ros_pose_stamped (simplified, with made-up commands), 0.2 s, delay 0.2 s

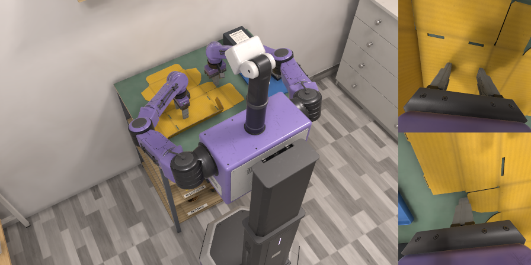R 622 -202 12, 0 -1 -100, 1 100 -1, 0. L 552 30 15, 0 0 -100, 100 -1 0, 60. Base. Camera -556 495 1475, 53 -26 -81, -51 -86 -6
right_pose: {position: {x: 0.6216, y: -0.2023, z: 0.0121}, orientation: {x: 0.005, y: 1.000, z: -0.003, w: 0.001}}
right_gripper: {position: 0.0000}
left_pose: {position: {x: 0.5521, y: 0.0305, z: 0.0148}, orientation: {x: 0.711, y: 0.703, z: 0.000, w: 0.001}}
left_gripper: {position: 0.0604}
base: {forward: 0.0000, left: 0.0000, turn_left: 0.000}

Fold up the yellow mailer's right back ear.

right_pose: {position: {x: 0.6237, y: -0.1952, z: 0.0222}, orientation: {x: 0.005, y: 1.000, z: 0.000, w: 0.000}}
left_pose: {position: {x: 0.5511, y: 0.0304, z: 0.0007}, orientation: {x: 0.711, y: 0.703, z: -0.002, w: 0.001}}
left_gripper: {position: 0.0620}
base: {forward: -0.0001, left: 0.0000, turn_left: 0.000}
